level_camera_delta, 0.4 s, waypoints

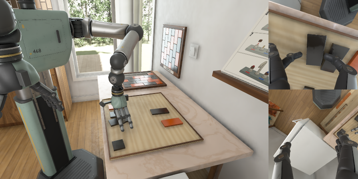R -268 231 315, 0 100 0, 51 0 86, 126, tips 0 -75 145, 23 74 147, 0 74 147, -23 74 147. L -79 493 657, 2 100 -3, -44 3 90, 58, tips 0 38 135, 23 -101 131, 0 -37 137, -23 -102 129. Base. Camera 520, 0 44 90, 100 0 0

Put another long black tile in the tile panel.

R500500500 L502501495498501499503t500502502i500498498m500499501r500500500 B500500500
